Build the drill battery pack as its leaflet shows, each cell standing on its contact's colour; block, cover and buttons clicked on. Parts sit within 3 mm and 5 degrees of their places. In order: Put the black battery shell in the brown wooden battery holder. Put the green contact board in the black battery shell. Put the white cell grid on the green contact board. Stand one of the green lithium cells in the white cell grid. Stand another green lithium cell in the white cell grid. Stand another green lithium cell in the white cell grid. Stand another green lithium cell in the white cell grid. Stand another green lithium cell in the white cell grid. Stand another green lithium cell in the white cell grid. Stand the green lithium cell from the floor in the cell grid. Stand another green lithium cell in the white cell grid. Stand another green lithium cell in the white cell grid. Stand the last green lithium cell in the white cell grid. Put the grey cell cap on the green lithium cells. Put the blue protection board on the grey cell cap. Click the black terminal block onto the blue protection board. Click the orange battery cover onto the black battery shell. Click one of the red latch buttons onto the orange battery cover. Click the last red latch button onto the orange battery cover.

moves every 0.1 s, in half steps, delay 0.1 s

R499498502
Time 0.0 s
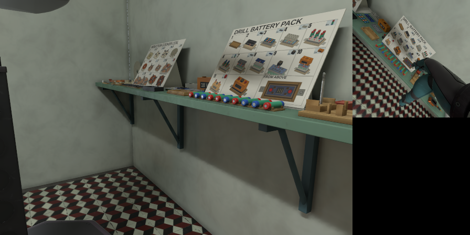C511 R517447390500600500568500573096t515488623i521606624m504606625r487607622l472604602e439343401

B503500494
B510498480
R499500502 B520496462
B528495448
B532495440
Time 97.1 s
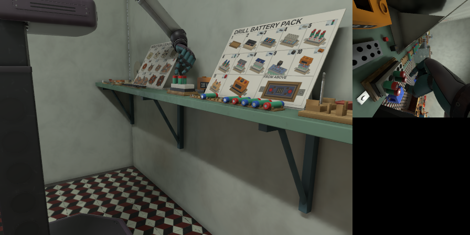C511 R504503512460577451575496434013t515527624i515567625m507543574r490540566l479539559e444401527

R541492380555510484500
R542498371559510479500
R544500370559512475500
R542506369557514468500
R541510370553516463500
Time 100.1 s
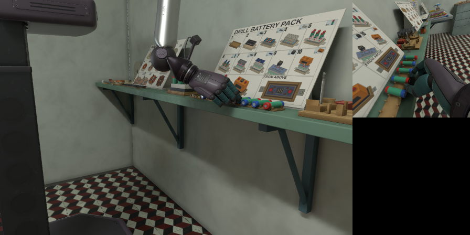C511 R542523429567564538551498414013t515527624i515567625m507543574r490540566l479539559e498411461

Rt500504500i501495500
hold
Rt500504500i501495500
Rt500503500i500495500
Rt500499500i500499500
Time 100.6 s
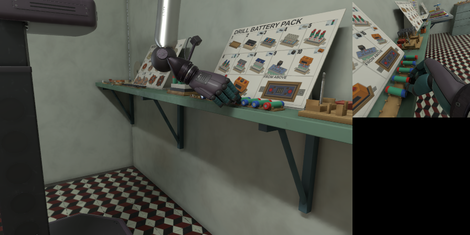C511 R543523430567564538551498414007t515531624i516562626m507543574r490540566l479539559e498411461

Rt500505499i500493498m500500499r500500499l500500499
Rt501512496i502488495m500500497r500500497l501500497
Rt501516495i502486495
Rm500500497r500500497l501501497
Rt501515495i502486495m500500497r500500497l501501497
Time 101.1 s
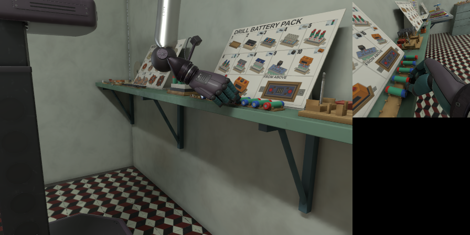C511 R543523430567564538551498414005t515532624i516560625m507544572r490540563l479539557e498411461

Rm500500497
Rm500500497r500500497l500500498
hold
Rm500500497r500501497l500500498
hold
Rm500500497r500501498l500501498
hold
R497498500m500501498r500501499l500501499
hold
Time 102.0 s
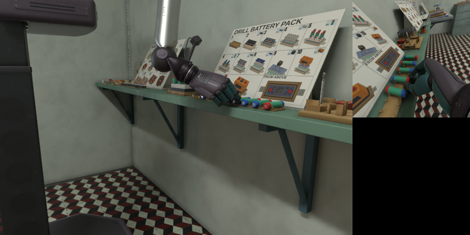C511 R543523430567564538551498414005t515532624i516560625m507544564r490541557l478541551e498411461

hold
R497478500m500500499r499501499l500501500
R495456506496500502500e488458519
R487444533486496512500e474430558
R478444566473490525500
R470446593462486534500
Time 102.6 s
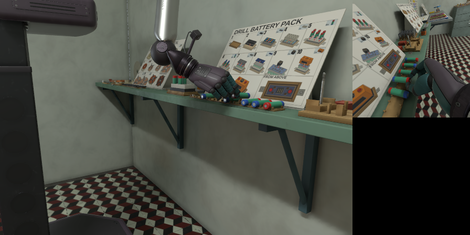C511 R542518431565567537552497414005t515532624i516560625m507545563r490542556l478542551e496405465

R466446605455484539500
R464446611453484542500
R464448611453484542500e359440669
R465454606456486542500e346472667
R465460602458486539500e330514667
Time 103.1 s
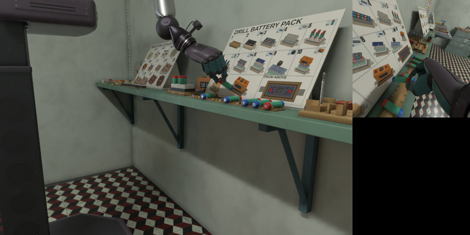C511 R534508452540590517563487424005t515532624i516560625m507545563r490542556l478542551e477387495

R468466601461486538500
R470468605461484538500e298614660
R471468611460484540500e308636628
R469470614455484539500
R465476612454484541500
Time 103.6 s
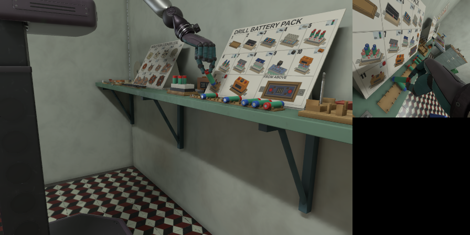C511 R526501473510599492575487436005t515532624i516560625m507545563r490542556l478542551e438399529

R464480611451484541500
R465484609453484542500
R465486609453484542500
R468496599457484540500
R475510576466488532500
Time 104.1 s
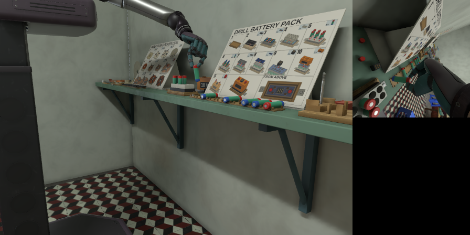C511 R518496497484589458586491450005t515532624i516560625m507545563r490542556l478542551e420416536

R483520550477492520500
R490516523
hold
hold
R500500497502500501500
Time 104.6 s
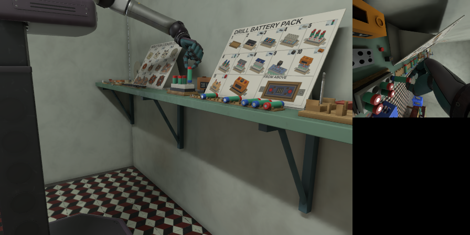C511 R514498507475578442590496456005t515532624i516560625m507545563r490542556l478542551e420422536

hold
hold
R500500497498500499500
R501502496
hold
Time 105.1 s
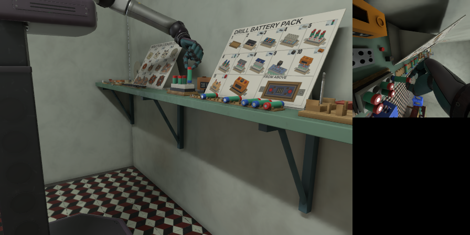C511 R514499507475578443590497456005t515532624i516560625m507545563r490542556l478542551e421422536

R501502496498500499500
R500504497
R500506497t503515495r500501500
R500508497
R500508497
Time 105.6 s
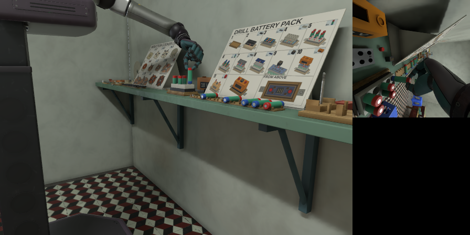C511 R514500507475577441590495456005t515532624i516560625m507545563r490543556l478542551e421423536

R500510497
R500510497
R500508497
hold
hold
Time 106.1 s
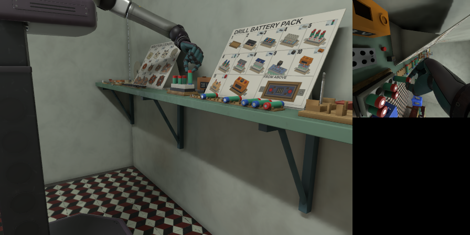C511 R514502507475577441590495456005t516532624i516560625m507545563r490543556l478542551e421424536

hold
Rt501514496
hold
hold
R501500496
hold
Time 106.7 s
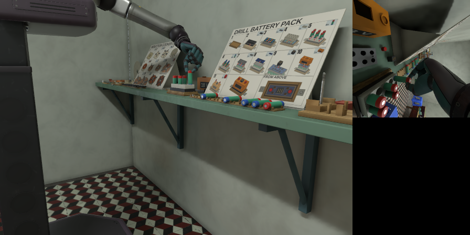C511 R514502507475577441590495456005t516532624i516560625m507545563r490543556l478542551e421425536

hold
hold
R500508497
R500518497
R500526497e506524499
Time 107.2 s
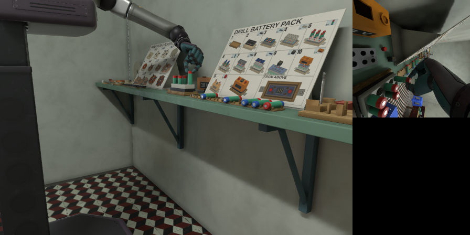C511 R514503506475577441590495456005t515532624i516560625m507545563r490543556l478542551e421425536

R500526497t501511497i502489497e506524499
R500518497t500504499i500496499e498518499
Rt500499500i500501500
Rt500497500i500503500
Rt500496500i500504500
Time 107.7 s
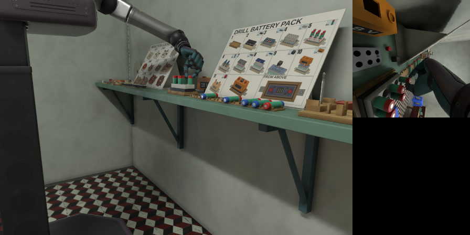C511 R514507506475577441590495456007t515531624i515561625m507545563r490543556l478542551e422429536

hold
Ri500503500m500499503r500499502l500499502
Rm500500504r500498504
Rm499500506r500498507l501498505
Rm499500505l500499503
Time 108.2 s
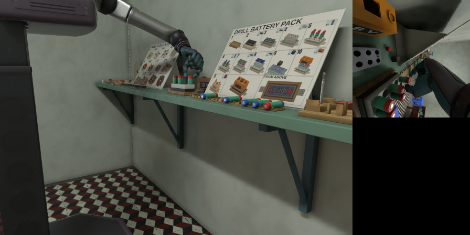C511 R514507506475577441590495456013t515527624i516566625m507544566r490541559l478541553e422429536

hold
Rm500500502r500500502l501499503
Ri499500500m500500502r500500502
Rm500500502l501499503
Rm500500502r500500501
R498486499m500500502l500500501
R498464499m500500502
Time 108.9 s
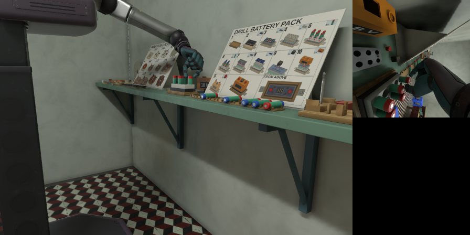C511 R514507506475577441590495456013t515527624i515567625m506544572r490541566l479539559e422429536

R505458476508502493500m500500502
R520474437522506481500
R531498400536510469500
R536510377545512461500
R538514368547512458500
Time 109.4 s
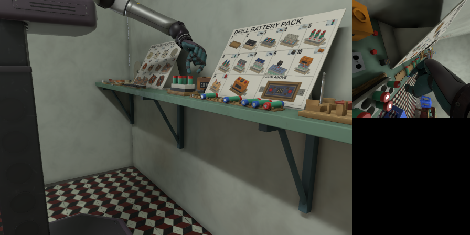C511 R518503496483587454587492452013t515527624i515567625m506543574r490541566l479539559e421422536

R538514363547512455500
R539516366545512457500
R536516369544512458500
R534516373540514460500
R533514377540514460500e696386360
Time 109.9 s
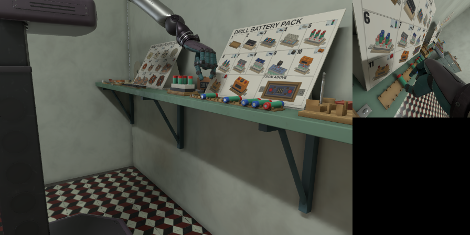C511 R528508470509599486579485440013t515527624i515567625m506543574r490541566l479539559e439408531

R532514381540512460500e686420340
R537516382544510458500e673458325
R539518379547510458500
R538520373548512456500
R538522371549512455500
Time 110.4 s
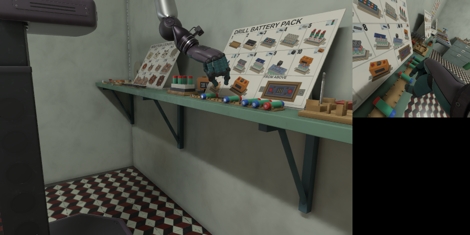C511 R536511444538592513567483428013t515527624i515567625m506543574r490541566l479539559e478392497

R538524368549512455500e593566312
R538526368549512455500e571580318
R538528368548512456500e549588329
R536528369548512456500e530592335
R532526381543510460500
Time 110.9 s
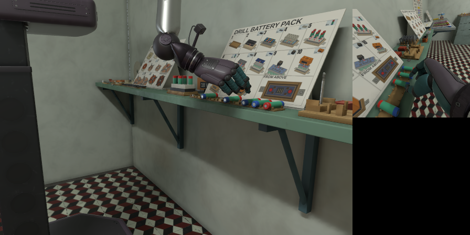C511 R546515418567565537555491417013t515527624i515567625m506543574r490541566l479539559e497405457

R528522401537508468500
R517514435524506478500
R508508466
hold
hold
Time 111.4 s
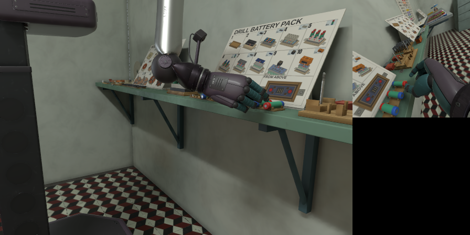C511 R552518401579542545550498413013t515527624i515567625m506543574r490541566l479539559e499418434

R497498500
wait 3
R498498503
hold
R498498503
hold
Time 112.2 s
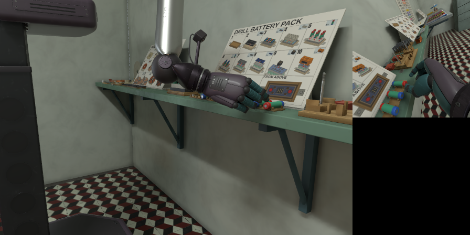C511 R552518402579542544550498413013t515527624i515567625m506543574r490541566l479539559e499419434

hold
R510510507
R521520516500498500500
R531528521
R530526520500498500500
R519518515
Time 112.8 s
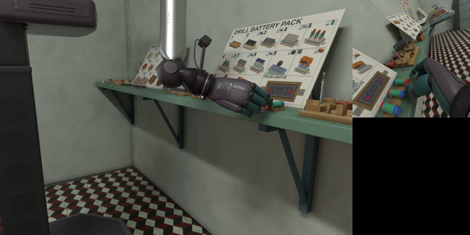C511 R556522404579542545550498414013t515527624i515567625m506543574r490541566l479539559e499421435

hold
hold
Rt500504500i501495500
hold
Rt500504500i501495500
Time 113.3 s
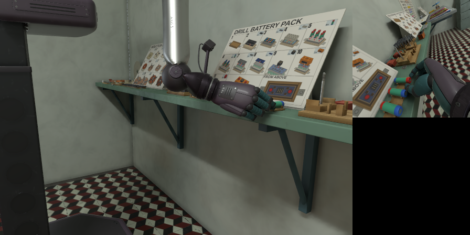C511 R558524406578542545551499414010t515529624i515564626m506543574r490541566l479539559e499423435

Rt500503500i500495500
Rt500503500i500499500
Rt500504499i500495498
Rt501510497i502489496m500500497r500500497l500501498
Rt501514495i502484494l501500497
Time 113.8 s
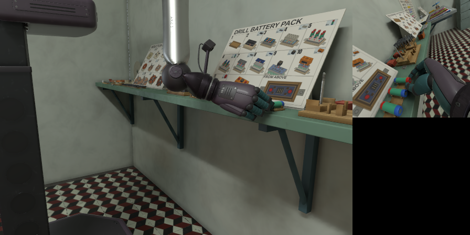C511 R557524406578542545551499414006t515531624i516561625m506544574r490541566l479539559e499423435

Rt501514495m500500497r500500497l501501497
Rt501515495m500500497r500500497l501501498
Rm500500497l500500498
Rm500500497r500500497l500500498
hold
Rm500500497r500501497l500501498
hold
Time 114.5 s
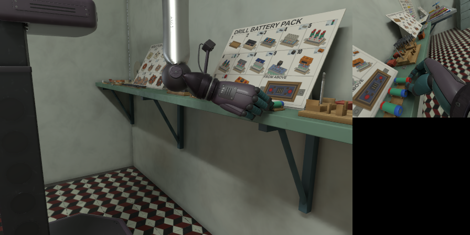C511 R558524406578542545551499414005t515532624i516560625m507544567r490541559l479540554e499423435

R498486499
R498466499m500500497r500501498l500501498
R490452520495498506500e501448531
R473448555484496518500
R457452590474494531500
R448454611467494537500
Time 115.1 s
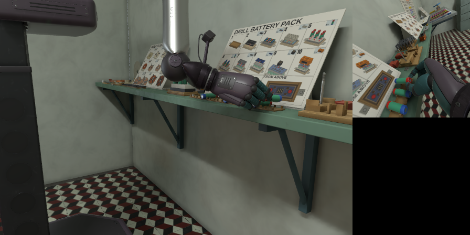C511 R556518409576547545551498414005t515532624i516560625m507544563r490542556l478542551e499415440

R445454619465494539500e465394642
R444454623464492541500e448396651
R443456625466492542500e429402657
R443456625465492543500
R441458624465492543500
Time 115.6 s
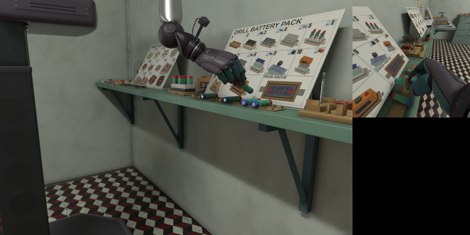C511 R544509433556576532557493418005t515532624i516560625m507544563r490542556l478542551e492393470

R441458624465492543500
R444460620466494542500
R448462619467494540500
R449462617468494539500
R451462621468492539500
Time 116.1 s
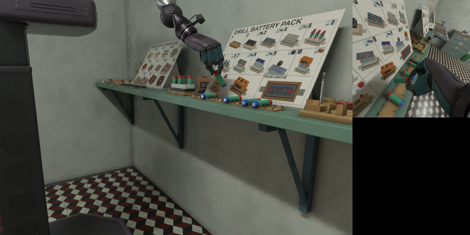C511 R531502458528595512564491423005t515532624i516560625m507544563r490542556l478542551e464382505

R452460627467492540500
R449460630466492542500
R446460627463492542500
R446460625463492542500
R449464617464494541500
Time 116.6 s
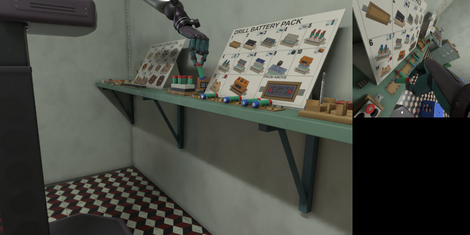C511 R519494484498599489570494429005t515532624i516560625m507544563r490542556l478542551e427398531

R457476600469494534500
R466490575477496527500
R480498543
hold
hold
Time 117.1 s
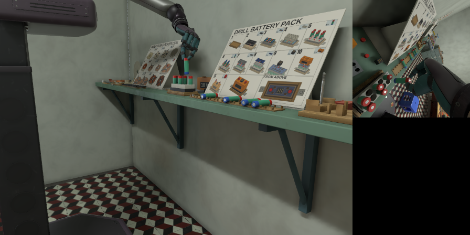C511 R510489503476592469574496433004t515532624i516560625m507544563r490542556l478542551e419404534

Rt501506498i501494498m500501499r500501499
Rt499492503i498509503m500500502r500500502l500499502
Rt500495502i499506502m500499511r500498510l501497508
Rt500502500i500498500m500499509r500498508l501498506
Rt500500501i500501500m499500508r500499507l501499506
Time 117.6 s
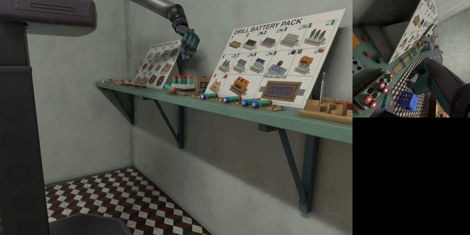C511 R510489504476592468574497433000t515536623i516557624m507543566r490541559l478540554e420404533

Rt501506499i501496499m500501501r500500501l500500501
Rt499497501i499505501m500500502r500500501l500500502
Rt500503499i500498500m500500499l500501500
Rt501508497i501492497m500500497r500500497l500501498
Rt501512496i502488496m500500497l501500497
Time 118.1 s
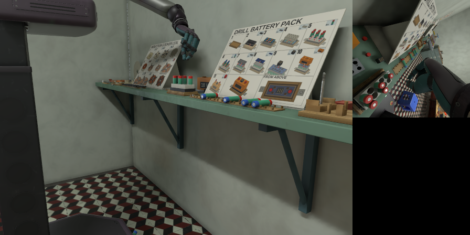C511 R510489504476592468574497433000t515538623i516556624m506543574r490540565l479539559e420404533

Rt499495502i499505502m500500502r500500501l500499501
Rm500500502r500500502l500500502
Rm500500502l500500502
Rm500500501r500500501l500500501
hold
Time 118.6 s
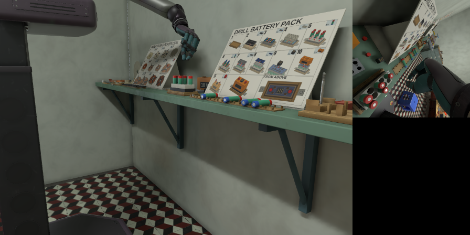C511 R510489504476592468574497433000t515537624i516557625m506544573r490540565l479539559e420404533

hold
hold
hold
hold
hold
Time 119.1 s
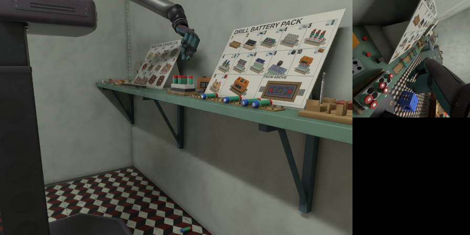C511 R510489504476592468574497433000t515536625i516558626m506543574r490540566l478539560e420404533

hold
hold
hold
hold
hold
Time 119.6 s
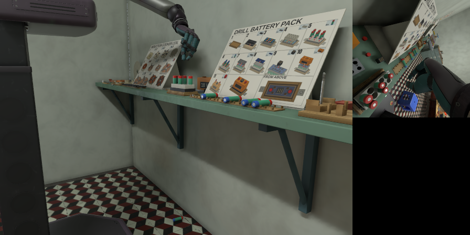C511 R510489504476592468574497433000t515536625i516558626m506543574r490540566l478539560e420404533

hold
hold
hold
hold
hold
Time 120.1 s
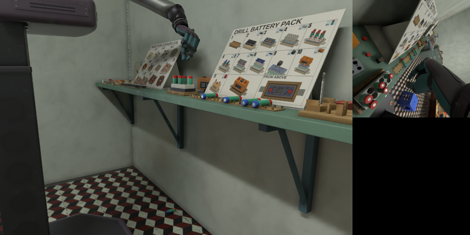C511 R510489504476592468574497433000t515536625i516558626m506543574r490540566l478539560e420404533

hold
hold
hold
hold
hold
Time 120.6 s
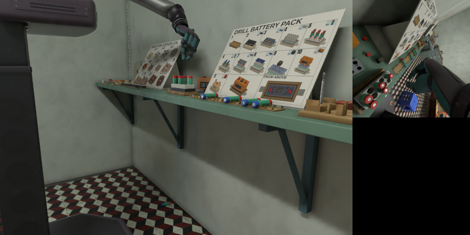C511 R510489504476592468574497433000t515536625i516558626m506543574r490540566l478539560e420404533

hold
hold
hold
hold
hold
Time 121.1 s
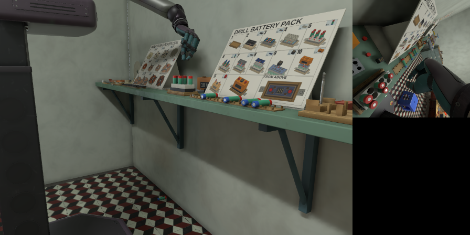C511 R510489504476592468574497433000t515536625i516558626m506543574r490540566l478539560e420404533

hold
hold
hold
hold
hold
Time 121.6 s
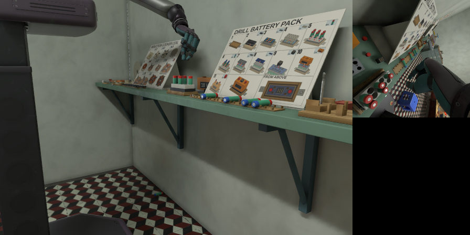C511 R510489504476592468574497433000t515536625i516558626m506543574r490540566l478539560e420404533

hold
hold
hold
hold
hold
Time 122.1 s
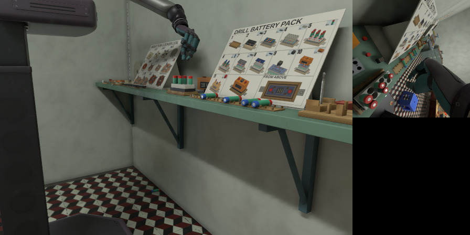C511 R510489504476592468574497433000t515536625i516558626m506543574r490540566l478539560e420404533

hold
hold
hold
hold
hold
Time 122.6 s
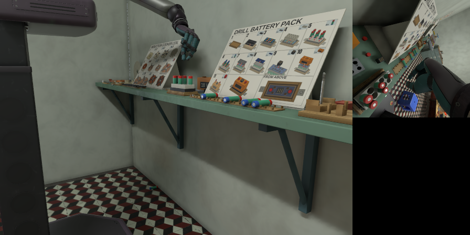C511 R510489504476592468574497433000t515536625i516558626m506543574r490540566l478539560e420404533

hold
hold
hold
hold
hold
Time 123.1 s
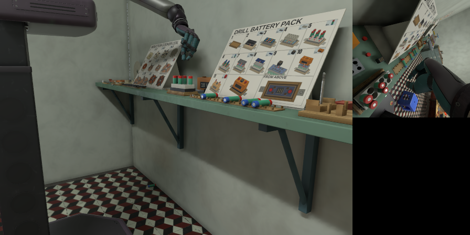C511 R510489504476592468574497433000t515536625i516558626m506543574r490540566l478539560e420404533

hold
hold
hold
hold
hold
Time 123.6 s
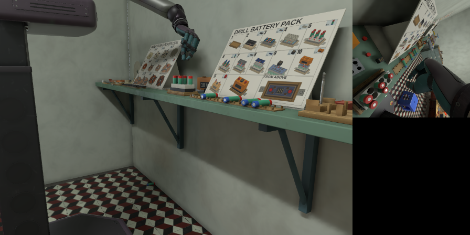C511 R510489504476592468574497433000t515536625i516558626m506543574r490540566l478539560e420404533

R500500497500498500500
R504504491502482501500t500491500i499509500
R508510483503466502500
R514514475505448504500
R516516472506438505500
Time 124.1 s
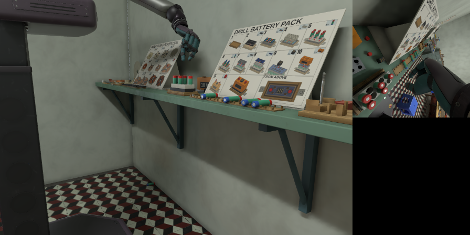C511 R510490503477592467578497437006t515532625i515562626m506543574r490540566l478539560e419402533

R516518469506432505500
R517518468508430503500
R517520468508428503500
R518520466509430504500
R518520466508430506500
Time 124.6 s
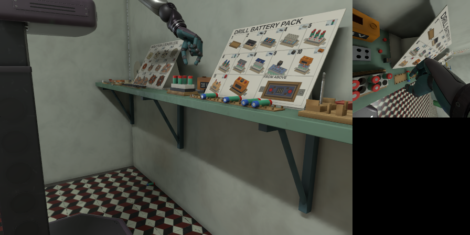C511 R515495496491593463599503485013t514527625i515567626m507544574r490540566l478539560e424389528

R518518466508430506500
R519518469508430503500
R519518469509430504500
R519518469509428504500
R519516469509428504500
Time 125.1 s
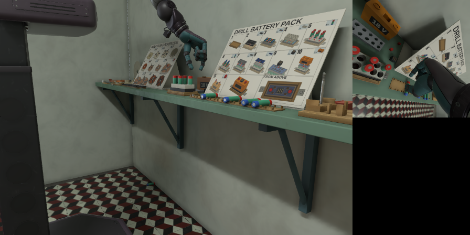C511 R519499490506594467593507537013t514527625i515567626m507544574r490540566l479539560e450372508

R520516467511430506500e612484349
R518518466511430506500e599496349
R519520465510430507500
R521520463508430506500
R522520461508430506500e563528374
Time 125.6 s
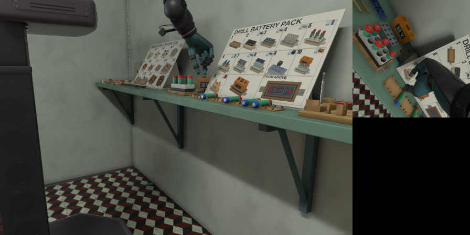C511 R524503484517596479561507579013t514527625i515567626m507544574r490540566l479539560e473368476

R522520461508430506500e551536406
R520522460508430506500e545546441
R519524462507430508500e543552467
R519524462507430508500
R519522462505430506500
